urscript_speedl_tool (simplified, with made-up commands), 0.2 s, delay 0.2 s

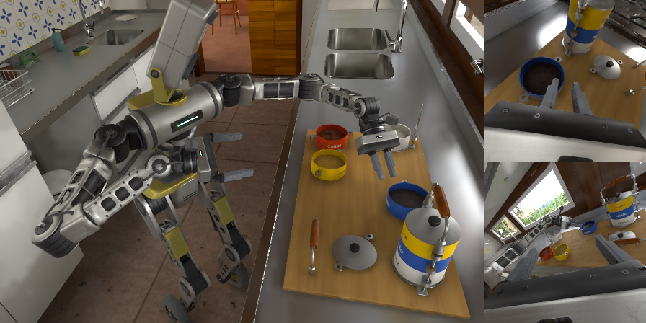R -40 529 737, 96 11 26, 22 30 -93, 110. L 366 673 794, 16 63 -76, -98 0 -20, 26. Base. Camera 791, -4 60 80, 100 7 0

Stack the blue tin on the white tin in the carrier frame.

right: speedl(in_tool([0.000, 0.000, 0.000, 0.00, 0.00, 0.00]), a=5)
right: rq_move(0)
left: speedl(in_tool([-0.017, 0.002, 0.086, 0.00, 0.00, 0.00]), a=5)
left: rq_move(194)
set_base([0.000, 0.000, 0.00])
